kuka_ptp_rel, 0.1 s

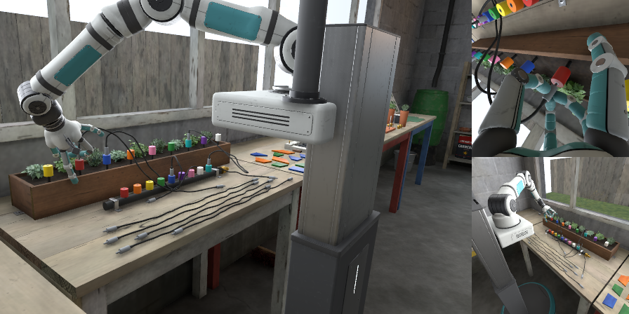R joints -41 68 65 -44 67 42, 642 289 160, 30 -59 -75, 91 42 3, 9, tips 0 -13 132, 89 -29 145, 5 12 133, -7 10 132, -89 -29 145. Torso joints 872. Base. Camera -383 826 455, 59 -77 -25, -78 -62 5

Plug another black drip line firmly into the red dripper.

PTP_REL {A1 -0.06, A2 0.02, A3 -0.03, A4 0.03, A5 0.04, A6 0.03}
GRIP(0.0)
SET_thumb({thumb_x 0.0, thumb_y 1.7, thumb_z -1.0})
SET_index({index_x 1.0, index_y -0.1, index_z -0.1})
SET_middle({middle_x -1.3, middle_y -0.9, middle_z -0.5})
